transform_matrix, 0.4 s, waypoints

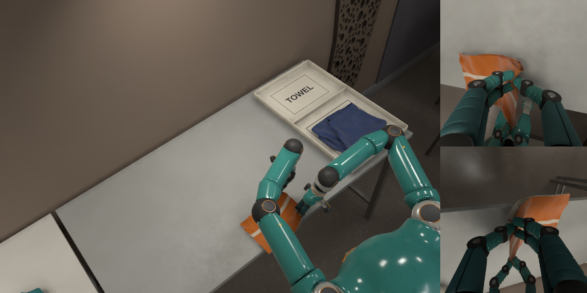R 433 -19 902, 19 23 -95, -10 97 22, 0, tips 0 -7 144, 12 6 146, -12 7 146. L 562 -13 899, 1 22 -98, 5 -97 -22, 0, tips 0 8 144, 12 -7 146, -12 -6 146. Base. Camera -153 656 2367, 55 -32 -77, -57 -82 -7
right matrix: -0.976 -0.104 0.191 0.433 -0.058 0.971 0.232 -0.019 -0.210 0.215 -0.954 0.902; gripper: 0.000; thumb: 0.000 -0.007 0.144; index: 0.012 0.006 0.146; middle: -0.012 0.007 0.146
left matrix: 0.999 0.054 0.008 0.562 0.051 -0.975 0.218 -0.013 0.019 -0.217 -0.976 0.899; gripper: 0.000; thumb: 0.000 0.008 0.144; index: 0.012 -0.007 0.146; middle: -0.012 -0.006 0.146
base: 0.000 0.000 0.000

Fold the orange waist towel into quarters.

right matrix: -0.975 -0.114 0.193 0.435 -0.055 0.957 0.284 -0.048 -0.217 0.266 -0.939 0.874; thumb: 0.000 -0.001 0.142; index: 0.012 0.001 0.144; middle: -0.012 0.002 0.144
left matrix: 0.998 0.055 0.010 0.563 0.050 -0.962 0.269 -0.041 0.024 -0.268 -0.963 0.871; thumb: 0.000 -0.005 0.138; index: 0.012 0.004 0.141; middle: -0.012 0.005 0.141
